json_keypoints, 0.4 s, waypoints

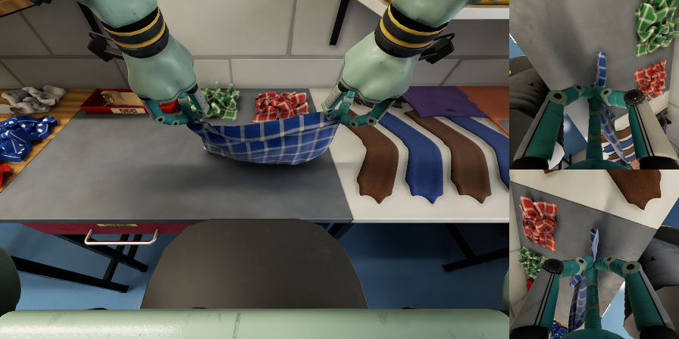R 404 -168 987, 33 0 -94, -91 24 -32, 2, tips 0 -10 143, 5 6 142, -9 1 142. L 405 128 986, 33 0 -94, 93 19 33, 0, tips 0 8 142, 8 -4 143, -6 -2 142. Base. Head 0 52. Camera 100 0 1207, 62 0 -79, 0 -100 0
{"right": {"points": [363.9, -167.5, 1100.2, 414.2, -170.4, 990.8, 394.0, -165.0, 983.6], "thumb": [0.0, -9.8, 143.0], "index": [4.9, 6.3, 142.0], "middle": [-9.4, 0.7, 142.4]}, "left": {"points": [365.5, 127.4, 1099.4, 414.6, 129.4, 989.5, 396.1, 125.6, 982.9], "thumb": [0.0, 8.1, 142.2], "index": [7.6, -3.9, 142.7], "middle": [-6.1, -2.2, 141.9]}, "base": [0.0, 0.0, 0.000], "head": [-0.001, 0.899]}

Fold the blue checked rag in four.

{"right": {"points": [338.6, -167.0, 1156.8, 412.0, -171.4, 1060.1, 380.0, -162.8, 1042.7], "thumb": [0.0, 9.7, 130.3], "index": [-16.7, -9.7, 121.8], "middle": [18.0, -9.9, 121.6]}, "left": {"points": [340.3, 127.1, 1155.5, 413.9, 131.0, 1058.9, 381.0, 123.7, 1041.1], "thumb": [0.0, -9.7, 130.2], "index": [-17.8, 10.0, 121.9], "middle": [17.9, 10.6, 121.1]}}
